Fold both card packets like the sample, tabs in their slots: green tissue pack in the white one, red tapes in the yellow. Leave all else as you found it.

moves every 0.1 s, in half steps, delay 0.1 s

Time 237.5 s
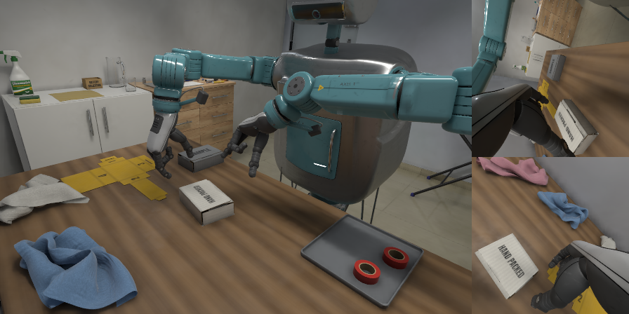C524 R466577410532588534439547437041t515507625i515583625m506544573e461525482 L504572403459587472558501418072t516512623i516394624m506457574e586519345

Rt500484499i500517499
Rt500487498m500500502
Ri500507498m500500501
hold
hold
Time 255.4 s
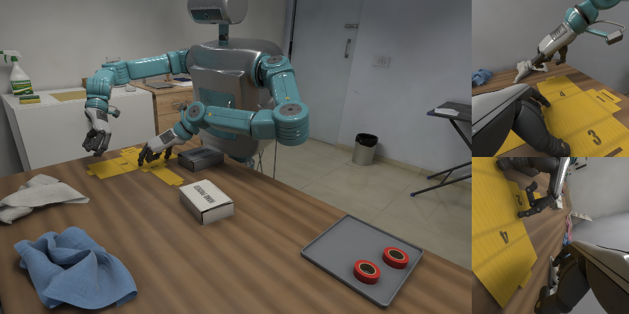C524 R394588442463584460570497429029t515517607i516578608m506544574e378543546 L436599461463584539572499570053t513498625i515406625m506456574e538555429

R500500500
hold
R500498500 Lt501501499
Lt501502499
R500498500
R500498500
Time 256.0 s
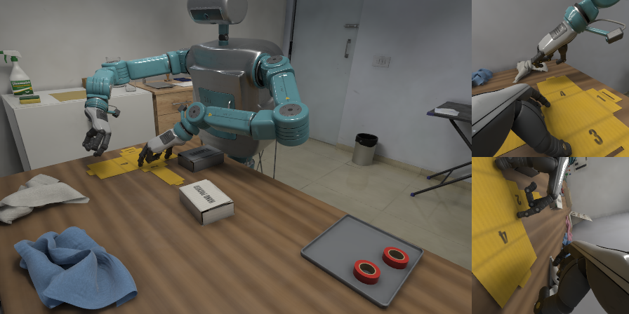C524 R394587442463584460570497429030t516516607i516579608m506544574e378542546 L436599461463584539572499570054t515500624i515406625m506456574e538555429

Lt500501500
R498498499
hold
R500498500
Lt499500501i499500501
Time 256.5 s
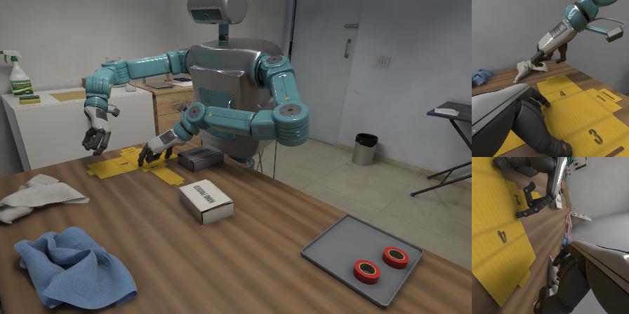C524 R394587442463584460570497429030t516516607i516579608m506544574e378542546 L436599461463584539572500570055t516501624i515406625m506456574e538555429

R500498500
hold
hold
R500498500
Li500500499
hold
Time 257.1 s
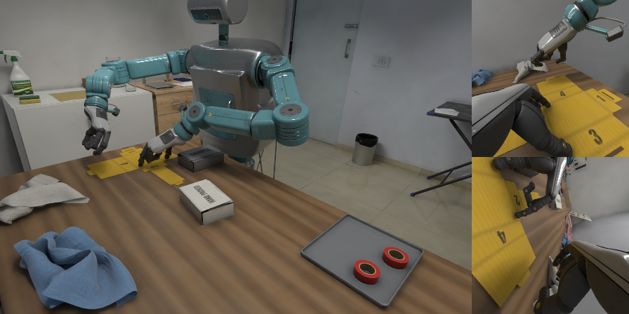C524 R394586442463584460570497429030t516516607i516579608m506544574e378542546 L436599461463584539572500570055t515501625i515406626m506456574e538555429

Lt499501499i500499499
hold
hold
hold
R494528493508500490500 Lt499500500
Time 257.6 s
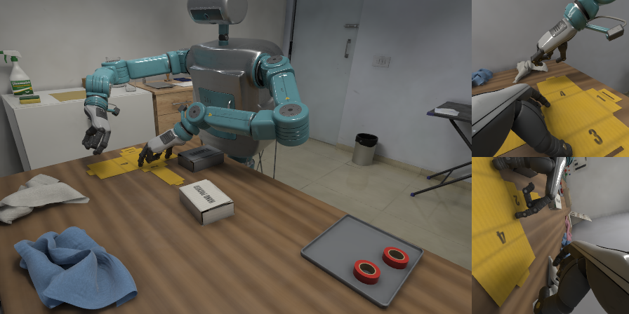C524 R394586442463584460570497429030t516516607i516579608m506544574e378542546 L436599461463584539572500570055t515501624i515405625m506456574e538555429

R489556489516498481500
R486568486520498478500
R488562487519498479500 Li500501500
R495540491511498487500
Lt498499500
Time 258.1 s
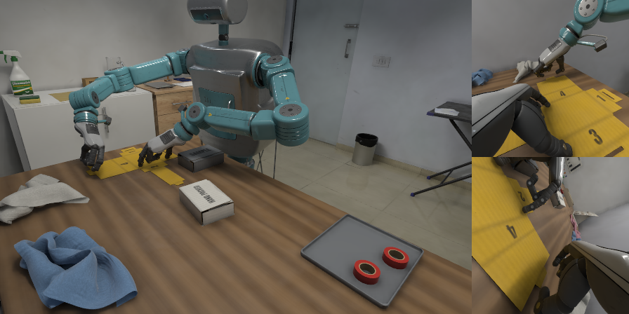C524 R392600440478593472571496430030t516516607i516579608m506544574e383548540 L436599461463584539572500570056t516501624i515405625m506456574e538555429

hold
hold
R497504501 L500508500i500500501
R497508501 L500514500
R497514501503500499500
R498516499 L500514500
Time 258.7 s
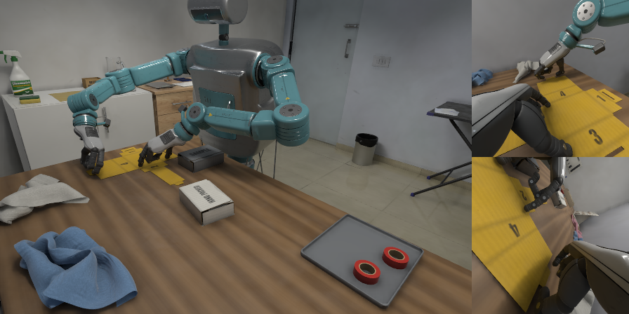C524 R392601440478594472571496430030t516516607i516579608m506544574e385550539 L436599461462584539572500570055t516501624i515406626m506456574e538555430

R499512497500500500500
R501506498 Li499499499
Lt496498500i498498499
Rt500499500 Li498499499
Lt496498501
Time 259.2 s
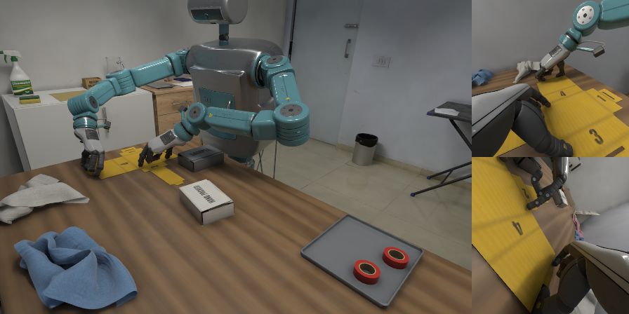C524 R392603440479594473571496430030t516516607i516579608m506544574e385551538 L436599461462584539572500570056t516502624i516406625m506456574e539555430

hold
Lt495497501
R498504499 Lt495497500
R498506499 Lt495498500
Rt501505500i501495500 Li498499500
Lt495498499
hold
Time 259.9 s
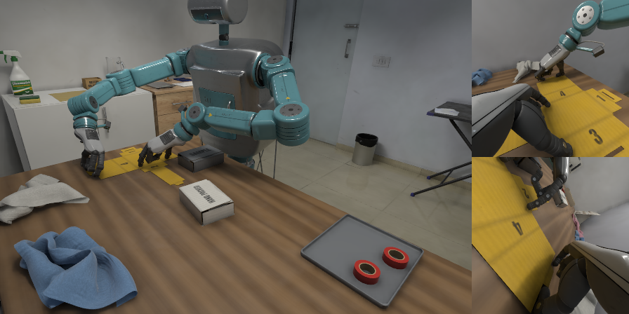C524 R392603440478594473571496430029t515516607i516578608m506544574e385551538 L436599461463584539572499569055t516501625i515406625m506456574e538555429

Rt501504500i500495500
Ri500495500
Ri500495500 Lt495497500
Rt501502500i500500499
Rt500499500i500498499
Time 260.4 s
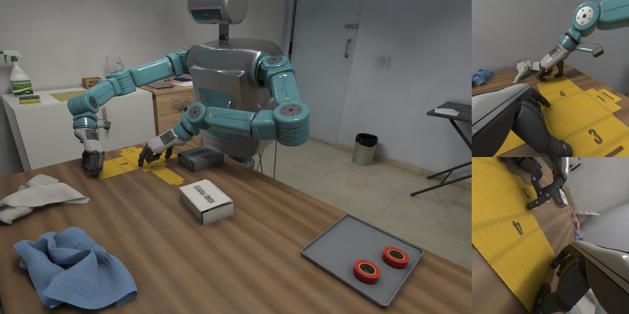C524 R392603440479594473571496430021t516522607i517571608m506544574e385551538 L436599462462584539572500569055t515501624i515405625m506456574e538555430

Rt501502499i501494498m500500498
Rt501505499i502491497m500500497
Rt501507498i502491496m500500497 Li499500500
Rt501508498i502489496m500500497
Rm500500497
Rm500500497
Rm500500497
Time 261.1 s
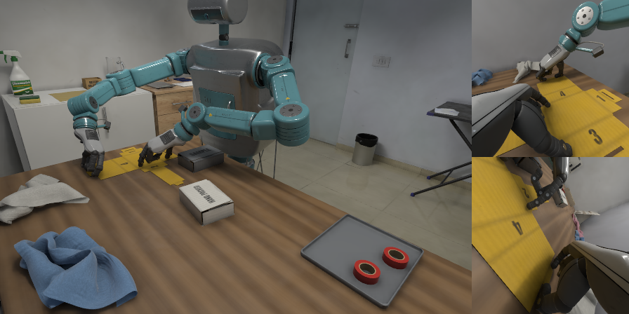C524 R392603440479594473571496430021t516522606i517571608m506544569e385551538 L436599462462584539572500569055t515501624i515406626m506456574e538555430

Lt494496501
Rm500500497
R498504499
R496496499499500502500m500500497
R497484497497500503500
R498470499491500507500
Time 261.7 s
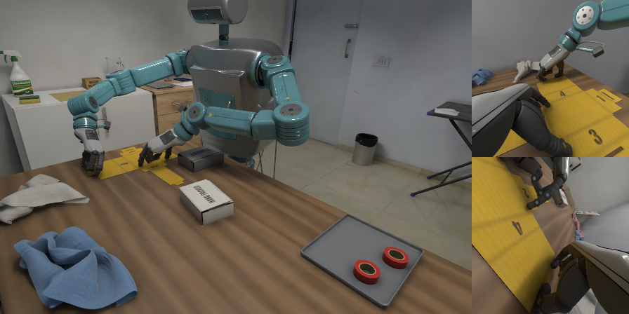C524 R392603440478594473571496430021t516521607i517571608m506544564e385551538 L436599461463584539572499569055t515501625i515406626m506456574e538555429

R501460503487500510500m500501499e479474522 Lt494497499
R504452506486500514500
R509446510485502516500
R514446514485500518500
R519448518483500517500
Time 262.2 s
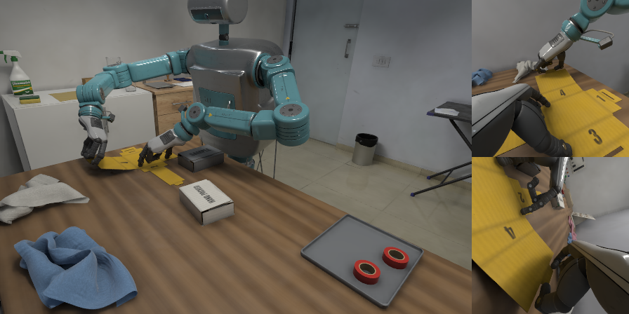C524 R393592441469588463571496430021t517522607i517570608m506545563e380544544 L436599462462584539572500570055t515501624i515405626m506456574e538555430

R522452521483500517500
R525452525483500517500 Li498501499
R528456528483500515500
R531460530483500515500
R534466533483500517500
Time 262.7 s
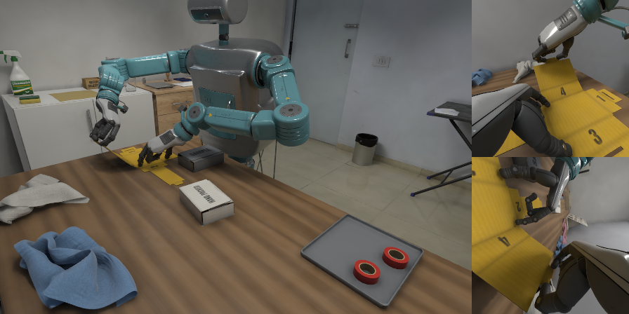C524 R399579446456575451572497430021t517522607i517570608m506545563e375541552 L436599462462584539572500569055t515501624i515405625m506456574e538555430

R536470535485500518500 Lt495496500i499502500
R537474536485500518500 Li499503500
R536482534485500516500t500506498i501492497 Li498503501
R522490521490498509500t500502499i500497499 Li498504501
Rt500499500i500501500
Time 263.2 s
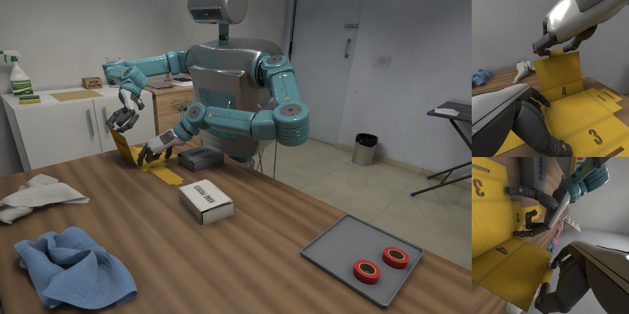C524 R409572455445559441572498431021t517522607i517571609m506545563e374544557 L435599462462584539572500569055t515501624i516405625m506456574e538555430

R500498500500500500500t499498500 Lt495496501i497502501
Rt499497500i500503500
Rt499496500i499505500m500499502 Li498501500
Rt499495501i499507500m500499506 Li498500499
Rt499496500i499505499m500498507 Lt496496500
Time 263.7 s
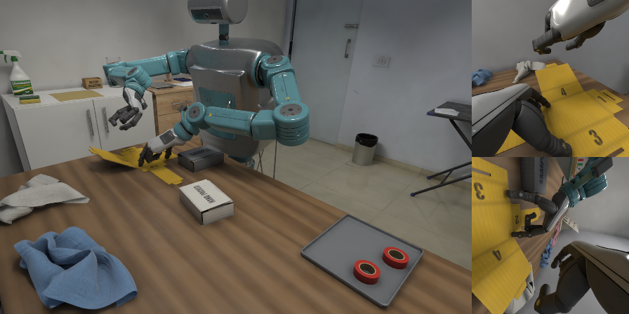C524 R410571456444557440572498431025t516519607i517573608m506545563e374545558 L436599462462584539572500569054t515501625i515407626m506456574e538555430

Rt500498500m500499507
Rm500500505
R497500497m500501504e498490499 Li499501500
R487482489503500497500
R478466479505500493500
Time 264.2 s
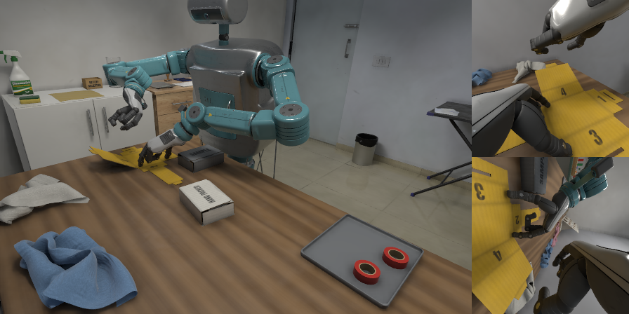C524 R410571456445557440573498431030t516515607i516578607m506543573e374544558 L436599462463584539572499569055t515501625i515406625m506456574e538555429

R483472483
R492490493
hold
Lt496496499i498500500
hold
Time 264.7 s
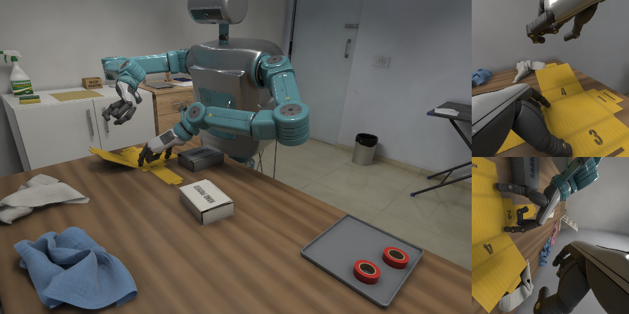C524 R407566453446560441573497431031t516515607i516578607m506544574e373539557 L436599462463584539572499569055t515501625i515406625m506456574e538555429

hold
hold
R499504497 Li499501500
hold
Lt497497501
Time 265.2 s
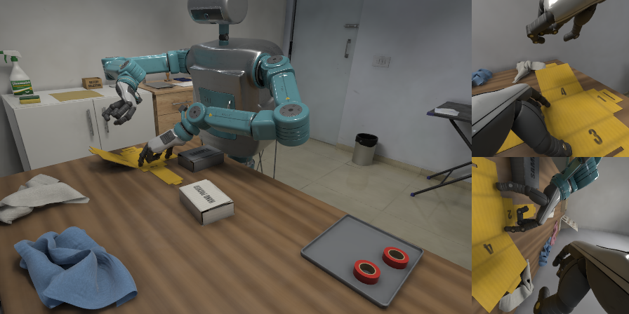C524 R407566453446560441572497431031t516515607i516578607m506544574e373539557 L436599462462584539572500569055t515500624i515405625m506456574e538555430

hold
hold
hold
R493506495506512491500t500505499i500495500
R489512489508526484500
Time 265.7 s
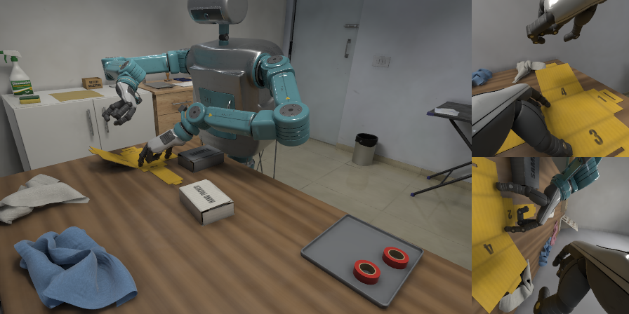C524 R406567453446561441572497431030t516516607i516578607m506544574e373540557 L436599461463584539572500569055t516501624i515406625m506456574e538555430

R488516487510532480500t500505499i500495500
R489518489510532480500t501504500i501496500 Li498500500
R489516489510530480500
R487516489508530480500i500498500
R487516489508532480500t500498500
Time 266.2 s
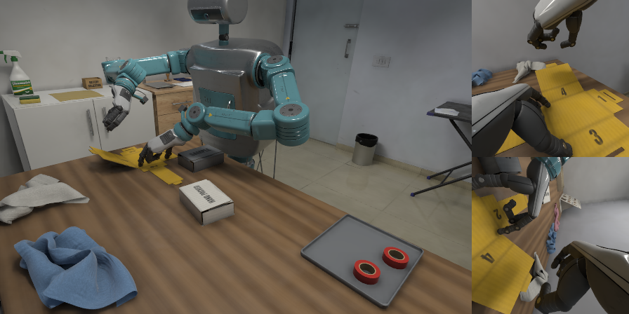C524 R404571451445575463549493413020t517522606i517571607m506544574e376542550 L436599461463584539572500569055t516501625i515406626m506456574e538555430

R487516489510532480500t500502499i501495499m500500498
R487516489510532480500t499500500i500499500m500500501
R487516489508530480500t500503499i500498499m500500499
R487516489508530480500t500500501i499503501m500500501e514498475
R485516488510530480500
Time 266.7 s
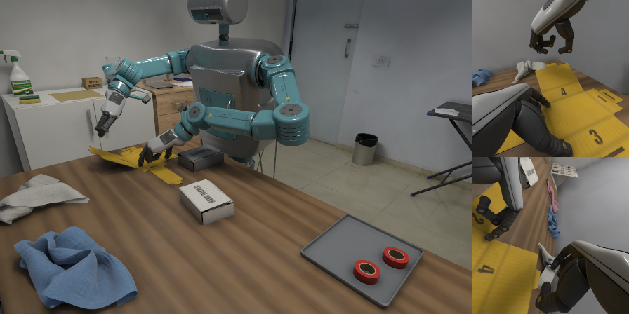C524 R401575450453587484521494402017t517524606i517568607m506544573e380544543 L436599461463584539572500569055t516501625i515406626m506456574e538555430

R485516488510532480500
R485516490508532480500 Lt496497500
R485518490508530480500
R485518490510530480500 Li498499499
R487518489510532480500
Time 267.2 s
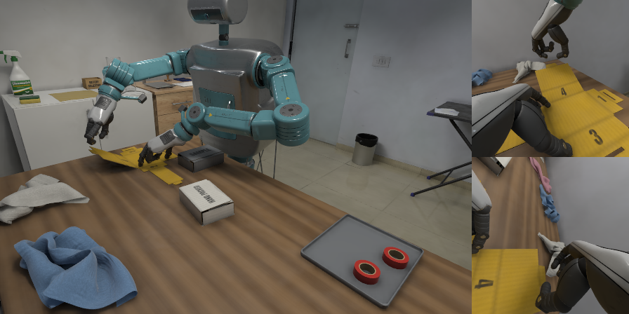C524 R397580448469595504492501400019t517524607i517571608m506544574e385544536 L436599462463584539572500569055t516501624i515406626m506456574e538555429

R485516490508532480500
R485516490508530480500
R485518490510530480500
R485518490510530480500
R482518491510532480500t500498500i500502500 Li498500500
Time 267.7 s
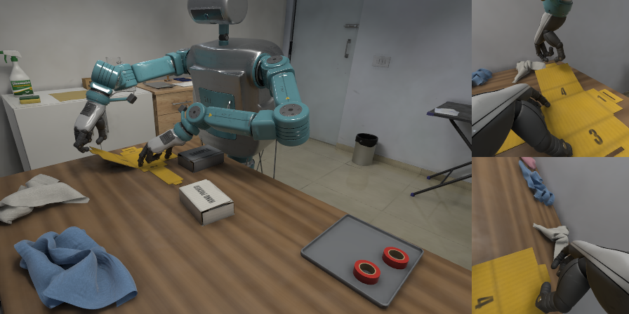C524 R395584446490598519465514407019t517523607i517571608m506544574e390545530 L436599462463584539572500569055t516501624i515406625m506456574e538555429

R482518491508532480500
R486522492507528481500
R491538494504518489500
R495554496
R498564499502500501500
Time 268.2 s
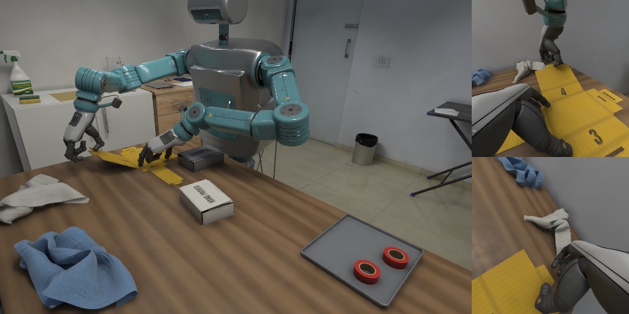C524 R392592444510596525448526419021t517522607i517573608m506544574e396545525 L436599462463584539572500569055t516501624i515406625m506456574e538555429

R500562500e505522504
R505540504500500500500
R507516509
R506504507
Li498499501
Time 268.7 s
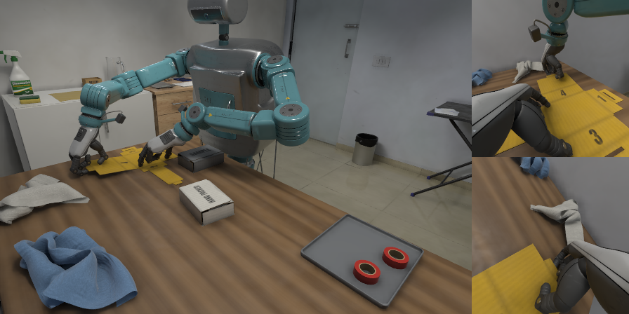C524 R393602446509596525448526419021t517522607i517573608m506544574e396550526 L436599462463584539572500569055t516501624i515406625m506456574e538555429

hold
Lt496498500
hold
R502502501497500501500 Li498498499
R507502503495498502500
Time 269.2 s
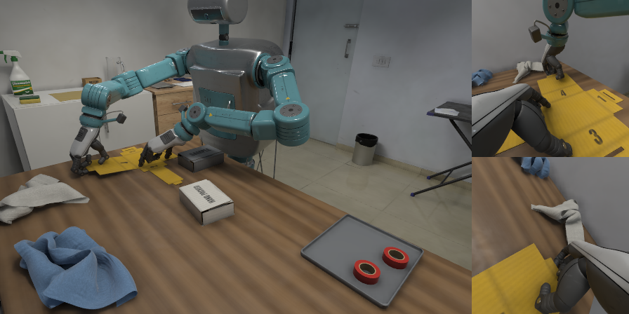C524 R394602446509596525448526419022t517522607i517573608m506544574e396551526 L436599462462584539572500569054t516500624i515406627m506456574e539555430

R507504505487498506500 Li498497499
R504506501478500513500
R501510503472500517500i500499499 Li498496499
R502510501469500518500t500499500 Li499497498
R501508503474500516500
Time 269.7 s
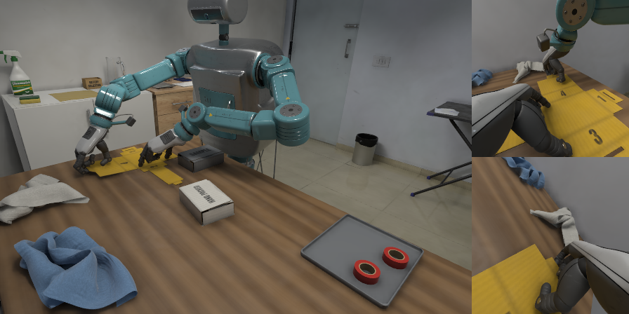C524 R394603446499600508447506415021t516522606i516574608m506544574e391555533 L436599462462584539572500569055t516500624i515405626m506456574e539555430

R505504504480500512500i500498499 Li499497498
R507502505486500508500 Li499499499
R510502508489500506500t501497502
R509502510491500505500 Li499501500
R511504511494500504500i500497499 L500514500t496498500
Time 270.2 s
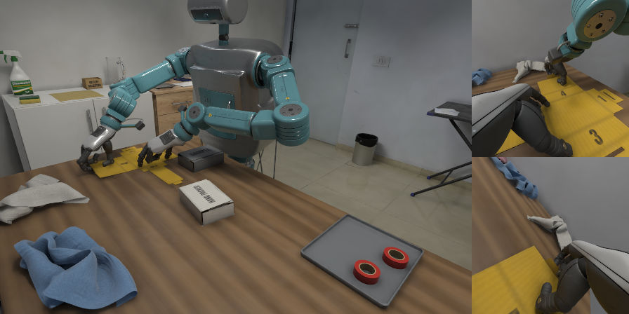C524 R395602447490599493447489416021t516522606i516574608m506544574e387559540 L436599461463584540572499569056t516501624i515404624m506456574e538555429

R512504509t501497502
R510506508503500497500i501496498
R508506507509500495500 Li499501501
R507508505514500492500
R503508503514500492500t500499500e503486486 Li499502501
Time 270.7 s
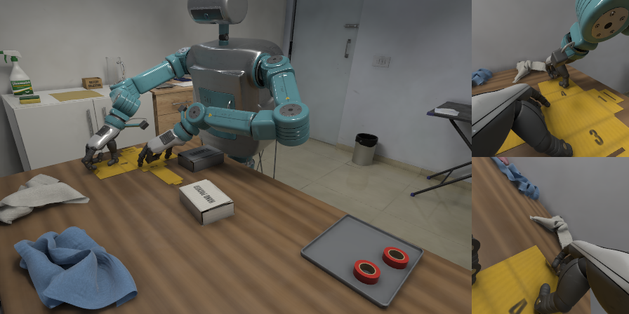C524 R398603449491599494447491416022t517521607i517572607m506544574e387560541 L436599461463584539572500569056t516501624i515405625m506456574e538555429

R502508501514500492500
R500506500511500494500
Rt500499500i500500501
R497498497495500502500i499501502
R490490492480500512500t500501500 Lt496497500
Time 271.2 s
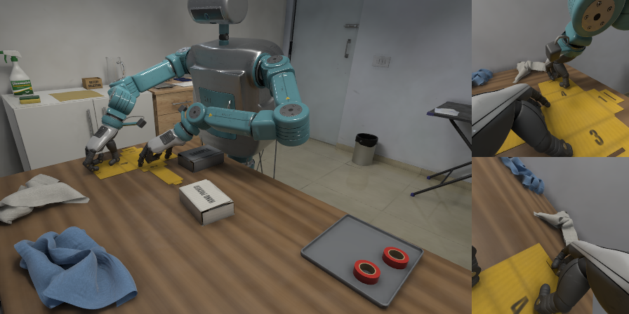C524 R398603450496600502447500415022t517520607i517570606m506544574e388558538 L436599461462584539572500570056t516501624i515405626m506456574e538555430

R478482491483500511500t500498500i499505502
R467480498504500500500t499498500i499505501
R463482501522500487500t499496500i499506500
R473490504529500481500t499497500
R483498506531498482500
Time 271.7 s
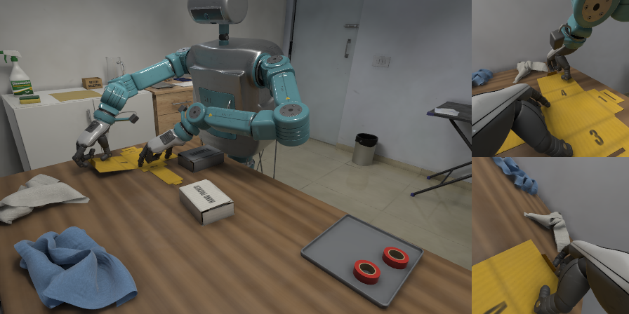C524 R392599449497600504447501415028t516517607i516577608m506544574e386556539 L436599461462584539572500570056t516501624i515405626m506456574e538555430

R486500508531498482500 Lt496496500
R490500505523500485500t500499500 Lt495496500
hold
R497502501503500499500 Li499502500
hold
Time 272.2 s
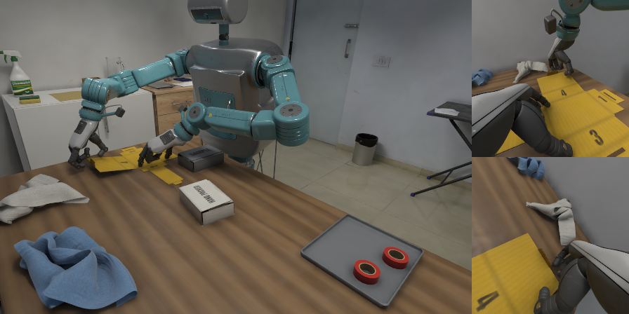C524 R390598451508597522449523417030t516516607i516578608m506544574e389551533 L436599461462584539572500570056t516501624i515405625m506456574e538555430

Lt495496501
R500504500 Li499502500
R507512505503500499500 Lt495495501
R515520512
R521518519 Li499502500
R522508521500502500500e487504516
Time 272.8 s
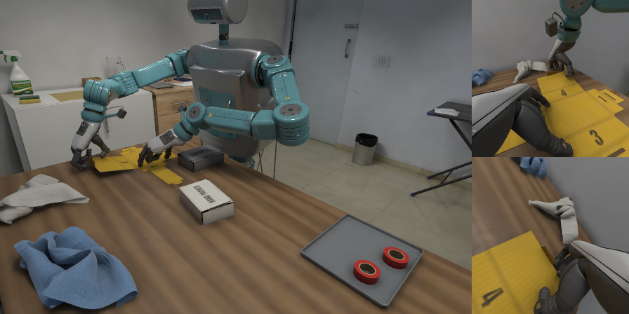C524 R391600453509597523449524417030t516516607i516578608m506544574e389552534 L436599461463584539572500570055t516501625i515405625m506456574e538555430

R519490518 Li499503500
R514474514 Lt495496500
R518454515
R524438520i500499499
R532434528 Lt495495499
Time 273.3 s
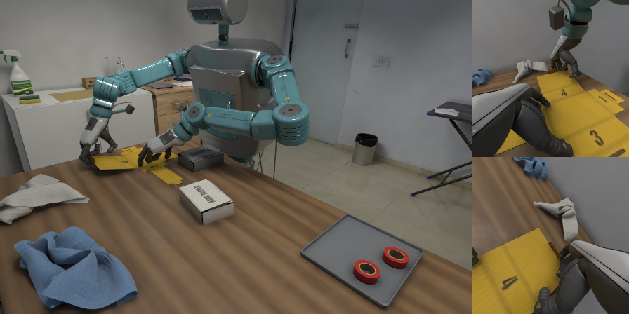C524 R396596457508597523448524418032t516516607i515580608m506544574e386551537 L435599461463584539572499569056t516502625i515406625m506456574e538555429

R540438535i501496498
R550448543i501494498 Lt495494500
R558458551i501492497
R563476557501498498500i502490497e490496513
R565496560500498500500i502488496m500501502e487492516 Li498503501
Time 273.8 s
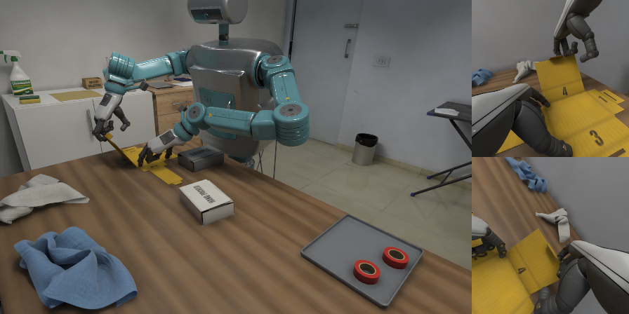C524 R406580467508597522447523418033t516516607i515585609m506542573e383546540 L436599461462584539572500569056t515502624i515405625m506456574e538555430

R565516560500498500500i502487496m500501503e487492516
R560532556501498498500i502490497e490494513
R549542545m499502503e494496510 Lt496494500
R541548538501500498500i500498500m500501501e500510506
R528550526i500500501
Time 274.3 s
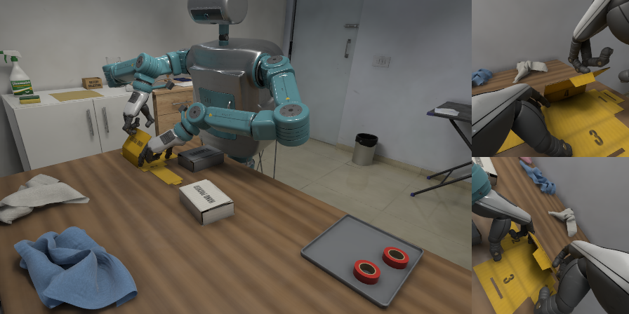C524 R422583481506598520448520417028t516516607i517573605m506543575e380544543 L436599462462584539572500569055t515501624i515406626m506456574e538555430

R516548515i499501501m500500499
R505542504i499502502 Lt496494501i499503500
R499536497i499503502
R495522496i499504501
R497504497i499504501
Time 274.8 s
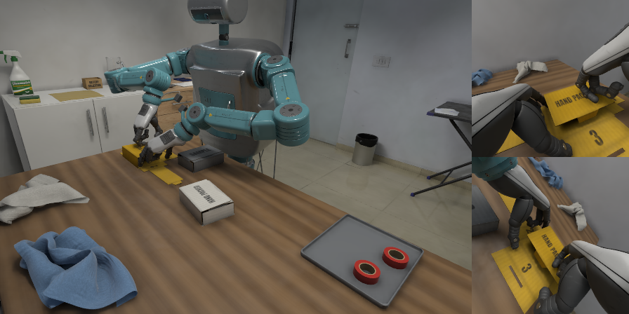C524 R426594485507598520448521417029t516516607i516574607m506544575e381550545 L436599461462584539572500569055t515501624i515406626m506456574e538555430

R495476496i499504501
R492450493 Li499503500
R489436489
R489432489i500501500e495454490 Lt496493501
R489434489e495436491
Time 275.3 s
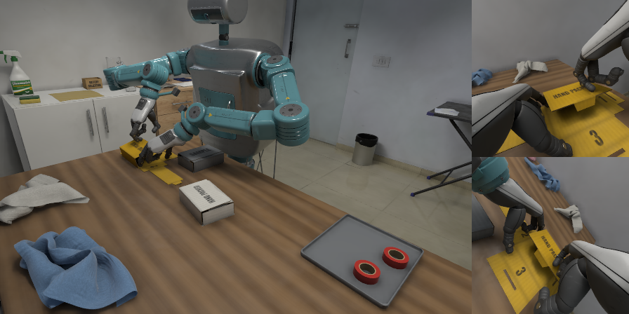C524 R424586484507598520448521417031t516516607i516579608m506544575e380546544 L436599461462584539572500569055t515501624i515406625m506456574e538555430

R491440490i500499499e496438494 Lt496493500
R494462493e499464497
Ri500499500
hold
hold
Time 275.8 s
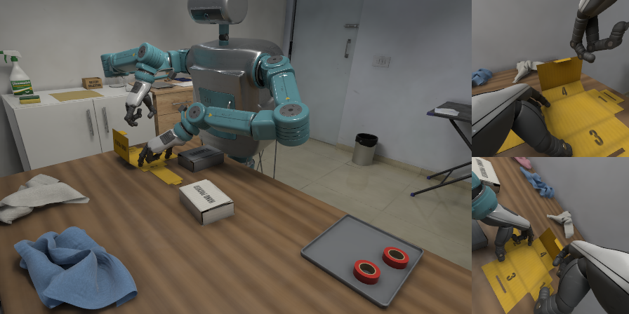C524 R423574482507598520448521417031t516516607i516579607m506544575e380535543 L436599461463584539572500569055t515501624i515406625m506456574e538555430

R514520501490488503500 L500506500
R528538505479478505500 L501498498499500502500
R535546509474472505500 L496492494497502514500
R538544508473472504500 L492490488493504529500i500501500
R538546508473472504500 L491488486492504536500i501498500
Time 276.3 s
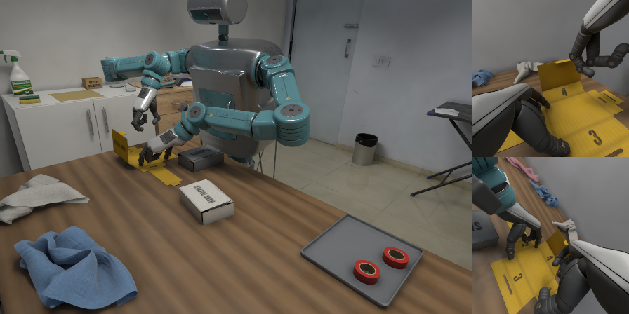C524 R427580483502600509459509409031t516516607i516578608m506544575e378540545 L435598461460583539572502569049t513497624i514408625m506456574e540555430

R536546508474472505500 L491490484494504538500t500499500
R535546509474472505500 L489490485494504538500t501500500
R537546510474472505500 L491492486494504536500t502505500i500499500
R535546509473474504500e500542532 L495504491496504522500t502505500
R532544506475476503500 L497516497
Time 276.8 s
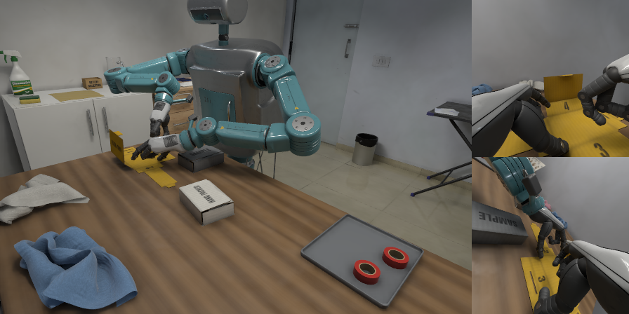C524 R437592484498599485484485403031t516516607i516578608m506544575e378552552 L432595457436568536570530565050t513496625i515406625m506456574e549565435

R522528504484484502500 L496520500505500493500t500503500
L494522500513498484500t498504500
L494520500514498480500t496505499e475472482
L494520500512498479500t494506499e473472481
L496520500512498481500t493506499e475476486
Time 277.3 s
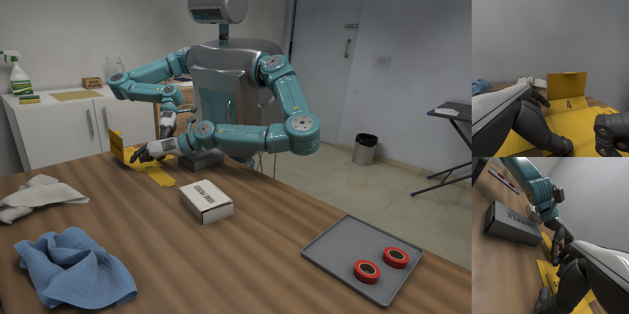C524 R442598485499596473496473404031t516516607i516578608m506544575e378558556 L431597456440569541571522567051t520497625i515406625m506456574e547562433

L497518501513500484500t492506499
L497512501513500484500t491507498
L498508499514500482500t490507498
L498504499518500477500
L500500500520500476500t493503499
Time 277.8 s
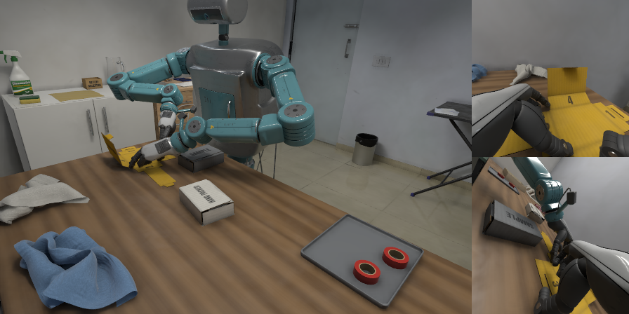C524 R441598485499596473495473404031t516516607i516578608m506544575e378558556 L431599456451572550573502568056t516502624i515406625m506456574e541554429

L500498500515500484500t499500500
Lt504497501
L502504501501500496500t505496501
Li499502500
hold
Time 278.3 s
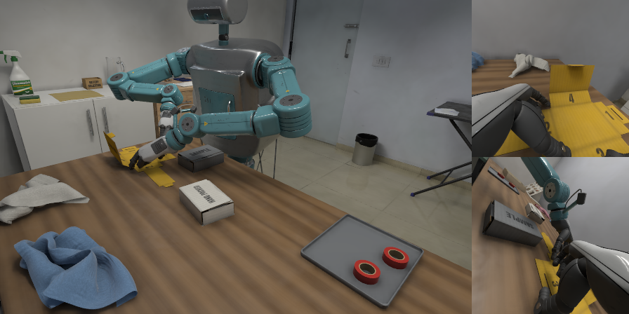C524 R442598485499596473495473404031t516516607i516578608m506544575e378557556 L431598456459571557572488568057t513502624i516404625m506456574e538548428

hold
Li498503500
R499500502
L501504503
R502500501
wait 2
